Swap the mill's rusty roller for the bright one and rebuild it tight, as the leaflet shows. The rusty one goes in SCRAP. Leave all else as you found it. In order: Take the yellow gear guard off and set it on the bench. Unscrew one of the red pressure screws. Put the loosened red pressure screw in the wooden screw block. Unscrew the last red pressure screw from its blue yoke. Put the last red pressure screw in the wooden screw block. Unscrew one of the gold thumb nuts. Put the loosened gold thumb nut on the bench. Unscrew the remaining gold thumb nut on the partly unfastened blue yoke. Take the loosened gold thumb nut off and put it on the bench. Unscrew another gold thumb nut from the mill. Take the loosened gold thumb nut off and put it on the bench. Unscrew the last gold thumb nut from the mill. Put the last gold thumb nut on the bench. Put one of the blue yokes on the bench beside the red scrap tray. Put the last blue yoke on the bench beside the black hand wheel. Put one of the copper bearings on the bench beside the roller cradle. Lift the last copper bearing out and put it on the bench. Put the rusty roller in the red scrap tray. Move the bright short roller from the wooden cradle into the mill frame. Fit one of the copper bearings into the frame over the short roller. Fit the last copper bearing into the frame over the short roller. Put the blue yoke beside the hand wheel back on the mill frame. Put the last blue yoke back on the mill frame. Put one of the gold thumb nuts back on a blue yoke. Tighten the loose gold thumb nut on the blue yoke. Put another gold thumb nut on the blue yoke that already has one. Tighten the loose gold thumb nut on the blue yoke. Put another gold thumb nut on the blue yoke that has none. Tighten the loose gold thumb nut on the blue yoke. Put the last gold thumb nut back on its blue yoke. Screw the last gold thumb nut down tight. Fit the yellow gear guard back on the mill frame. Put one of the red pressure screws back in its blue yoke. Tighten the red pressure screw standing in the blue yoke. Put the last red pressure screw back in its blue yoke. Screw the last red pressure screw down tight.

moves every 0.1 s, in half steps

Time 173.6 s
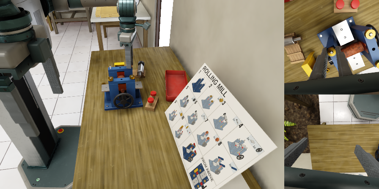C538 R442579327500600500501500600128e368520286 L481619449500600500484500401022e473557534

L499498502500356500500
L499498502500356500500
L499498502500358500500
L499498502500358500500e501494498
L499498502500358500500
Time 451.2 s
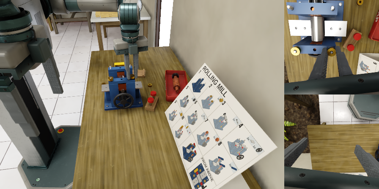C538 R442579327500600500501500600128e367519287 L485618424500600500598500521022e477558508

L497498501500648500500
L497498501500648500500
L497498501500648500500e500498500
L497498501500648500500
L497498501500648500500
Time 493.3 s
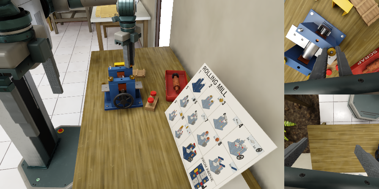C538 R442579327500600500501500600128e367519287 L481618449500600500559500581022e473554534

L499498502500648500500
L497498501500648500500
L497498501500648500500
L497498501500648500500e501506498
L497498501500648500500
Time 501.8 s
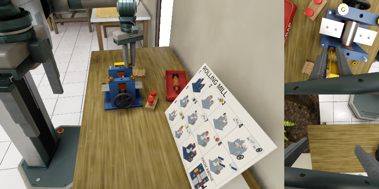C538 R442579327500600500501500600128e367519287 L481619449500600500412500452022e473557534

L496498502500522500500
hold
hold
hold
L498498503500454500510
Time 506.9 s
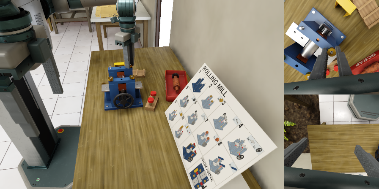C538 R442579327500600500501500600128e367519287 L481619449500600500562500579022e473554534

L499500502500644500500
L499500502500644500500
L499500502500644500500e501506498
L497500501500644500500
L497500501500644500500
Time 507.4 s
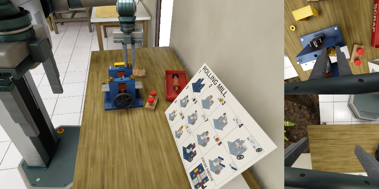C538 R442579327500600500501500600128e367519287 L481619449500600500599500489022e473555534

L497500501500644500500
L497500501500646500500
L497500501502646501500e501502494
L497500501502646501500
L497500501500644500500
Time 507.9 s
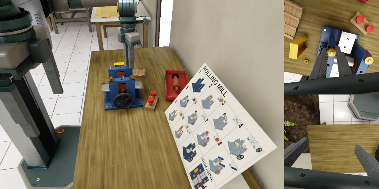C538 R442579327500600500501500600128e367519287 L481619449500600500542500409022e473556534

L497500501500644500500
L497500501500644500500
L497500501500644500500e500502500
L496500502500644500500
L496500502500638500500
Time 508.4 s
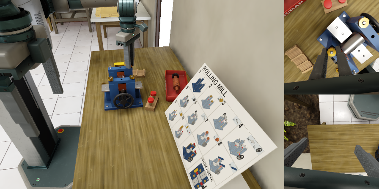C538 R442579327500600500501500600128e367519287 L481619449500600500445500416022e473557534

L496500502500600500500
L496498502500556500500
hold
hold
hold
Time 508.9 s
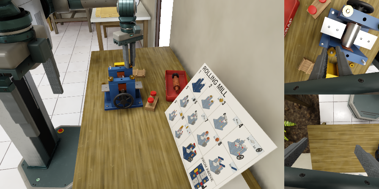C538 R442579327500600500501500600128e367519287 L481619449500600500420500440022e473557534

hold
L496498502500460500510
L496498502500420500509
L498498503500388500500e500498500
L499498502500378500500
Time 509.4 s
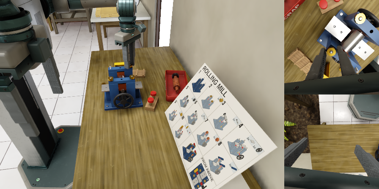C538 R442579327500600500501500600128e367519287 L480619449500600500452500412031e473557534

L499498502500374500500
L499498502500374500500
L499498502500374500500e500494500
L499498502500378500500
L499498502500398500500
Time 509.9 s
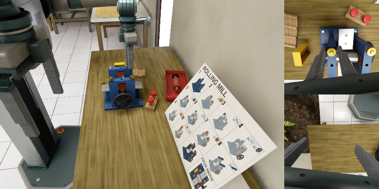C538 R442579327500600500501500600128e367519287 L481619449500600500537500407031e473556534

L496500502500422500500
L496500502500454500500
hold
hold
L499498502500498500481
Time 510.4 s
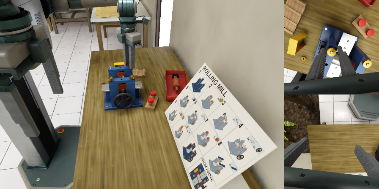C538 R442579327500600500501500600128e367519287 L481619449500600500560500420031e473556534

hold
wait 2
L499498502500504500500
L499498502500524500500
L499498502500548500500
L499498502500566500500
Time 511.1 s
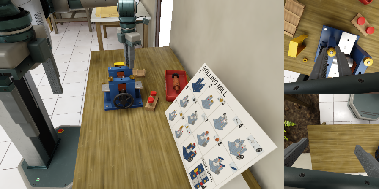C538 R442579327500600500501500600128e367519287 L481619449500600500552500415022e473556534

L499498502500574500500
L499498502500572500500
L499498502500568500500e501500498
L499498502498564499500
L499498502498560499500
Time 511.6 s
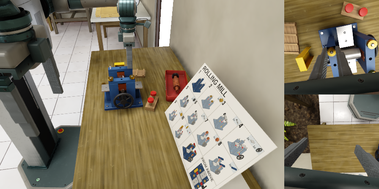C538 R442579327500600500501500600128e367519287 L481619449500600500506500400022e473557534

L499498502498544499500
hold
hold
hold
L497498501500506500500
hold
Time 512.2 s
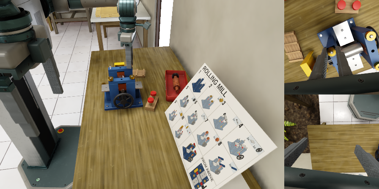C538 R442579327500600500501500600128e367519287 L481619449500600500488500401022e473557534

hold
hold
L497498501501504498511
hold
hold
L498498503500502500500
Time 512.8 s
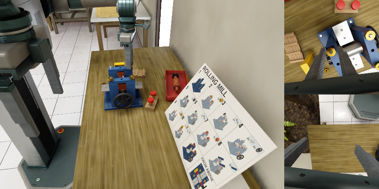C538 R442579327500600500501500600128e367519287 L481619449500600500487500401033e474557533

L498488503
L498470503
L483450509500498500500
L456436521500492500500
L424450537500486500500e489466535
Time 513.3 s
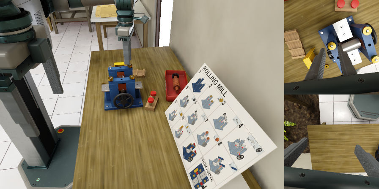C538 R442579327500600500501500600128e367519287 L477611451500600500489500401033e473553534

L395482550500480500500e486482545
L382520557500476500500e486508549
L379550558499476502500e486530545
Re502498501 L386574554499476502500e489546540
L393592549501480503500
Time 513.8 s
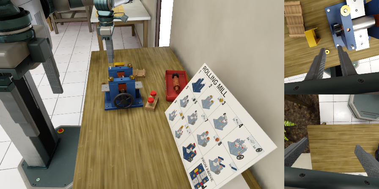C538 R442579327500600500501500600128e367519287 L457616460501600500503500400033e470554544

L405606545501482503500
L421616538501484503500
L437624529499488502500
L459626520500492500500
L474614513
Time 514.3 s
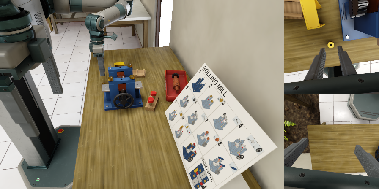C538 R442579327500600500501500600128e367519287 L442640467500600500514500401033e468572548

L487590506
L494558503
L497530501
hold
hold
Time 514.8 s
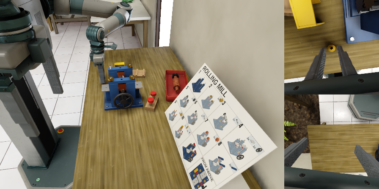C538 R442579327500600500501500600128e367519287 L440652468500600500514500401033e466581548

hold
L499514502
L499528502
L498540503
L498540503
L498530503
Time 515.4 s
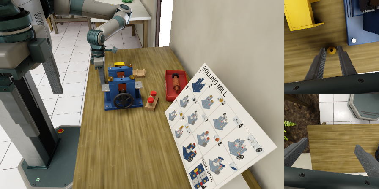C538 R442579327500600500501500600128e367519287 L440658468500600500514500401033e465585549

hold
hold
hold
L497498501500498500479
hold
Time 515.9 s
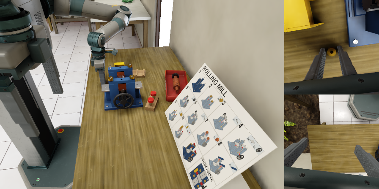C538 R442579327500600500501500600128e367519287 L440660468500600500514500401022e464587549

hold
hold
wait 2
L499478502500498500500
L498454499500492500500
L499418490500466500500
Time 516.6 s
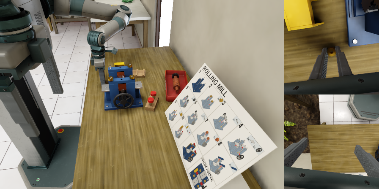C538 R442579327500600500501500600128e367519287 L440659468500600500516500401022e465585549

L498396480500436500500
L499386469500404500500
L499392465500382500500
L502404464500368500500
L505416464500362500500
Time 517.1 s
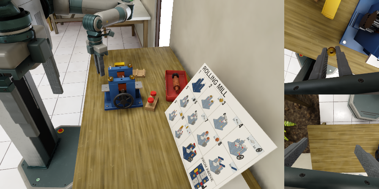C538 R442579327500600500501500600128e367519287 L441636462500600500572500431022e470575541

L507426465500362500500
L508434466500360500500
L512440468500360500500
L514446471500360500500
L516450472500360500500
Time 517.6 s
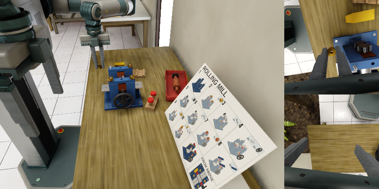C538 R442579327500600500501500600128e367519287 L443623455500600500598500522022e473567532

L518452476500360500500
L521454475498360499500
L524458479498360499500
L527462481498360499500
L529466482500360500500
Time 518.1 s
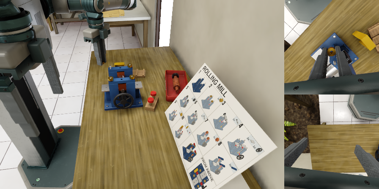C538 R442579327500600500501500600128e367519287 L448614449500600500535500593022e475559529

L532470484500360500500
L534474485500360500500
L537484487498362499500
L536494489498368499500
L526514494498402499500
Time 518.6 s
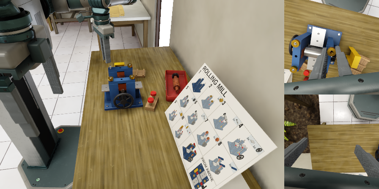C538 R442579327500600500501500600128e367519287 L455610446500600500442500582022e475552528

L514526499500440500500
L506526501
hold
hold
hold
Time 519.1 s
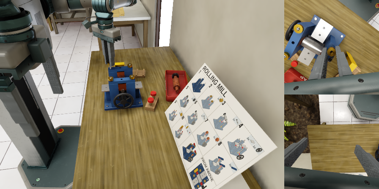C538 R442579327500600500501500600128e367519287 L457614446499600500423500564022e475554528

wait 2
L497498501500498500500
L497500501
L497502501
L496506502
L498510503
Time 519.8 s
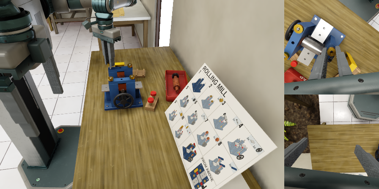C538 R442579327500600500501500600128e367519287 L457614445499600500422499563022e475555528

L498512503
L499512502
L497512501
L497512501
hold
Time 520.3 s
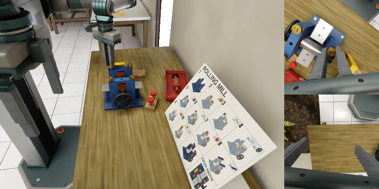C538 R442579327500600500501500600128e367519287 L457617445499600500422499563022e475557528

L498504503
hold
hold
L497500501498544499505
L497500501498590499500
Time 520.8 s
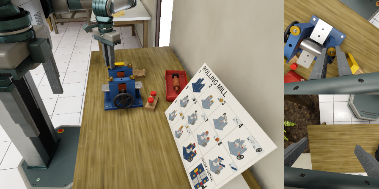C538 R442579327500600500501500600128e367519287 L457618446500600500429500571022e475557528

L497500501498626499500
L497500501500638500500
L497500501500642500500
L497500501500644500500
L497500501498644499500
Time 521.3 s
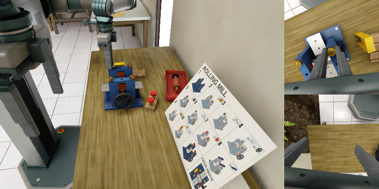C538 R442579327500600500501500600128e367519287 L457618446500600500518500598022e475559528

L497500501498644499500
L497500501500642500500
L497500501500642500500
L499500502500642500500
L499500502500642500500
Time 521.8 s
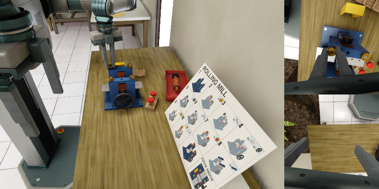C538 R442579327500600500501500600128e367519287 L457618446500600500593500537022e475560528

L499500502500644500500
L499500502500642500500
L499500502500642500500
L497500501500642500500
L497500501500644500500
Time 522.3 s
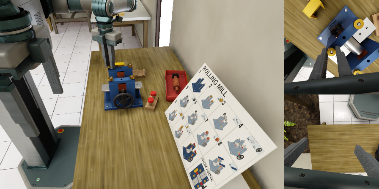C538 R442579327500600500501500600128e367519287 L457618446500600500581500442022e475561528

L497500501500644500500e501500503
L499500502500642500500
L499500502500642500500
L499500502500642500500
L499500502500642500500
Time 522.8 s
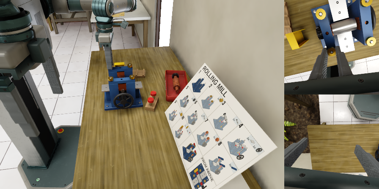C538 R442579327500600500501500600128e367519287 L457618446500600500494500400022e475561528

L499500502500642500500
L499500502500642500500
L499500502500644500500
L499500502500644500500
L499500502500642500500
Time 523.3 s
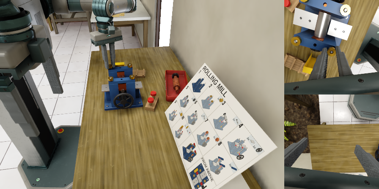C538 R442579327500600500501500600128e367519287 L457618446500600500412500452022e475563528

L499500502500634500500
L499500502500598500500
hold
hold
hold
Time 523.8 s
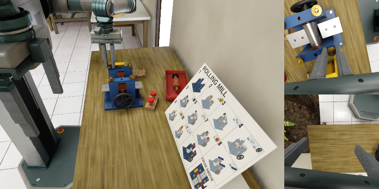C538 R442579327500600500501500600128e367519287 L457618446500600500400500502022e475563528

hold
hold
L497498501500456500510
L497498501500410500509
L497498501500372500500
L498498503501358498500
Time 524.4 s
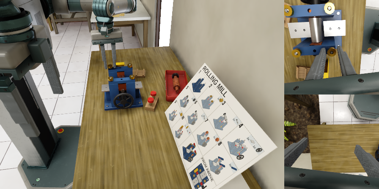C538 R442579327500600500501500600128e367519287 L457618445499600500406499466031e475563528

L498498503501356498500
L498498503500354500500
L497498501500354500500
L498498503500354500500
L498498503500354500500
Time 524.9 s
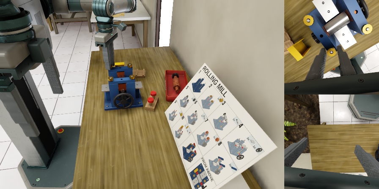C538 R442579327500600500501500600128e367519287 L457618445500600500481500402031e475562528

L496498502500354500500
L497500501500354500500
L497500501500354500500
L499500502500354500500e500488500
L499498502500354500500
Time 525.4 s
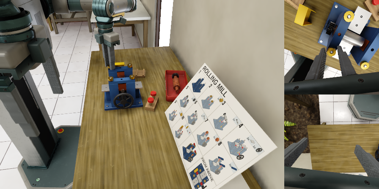C538 R442579327500600500501500600128e367519287 L457618445500600500574500433031e475562528

L499498502500354500500
L496498502500356500500
L498498503500356500500
L498498503500354500500
L499498502500354500500
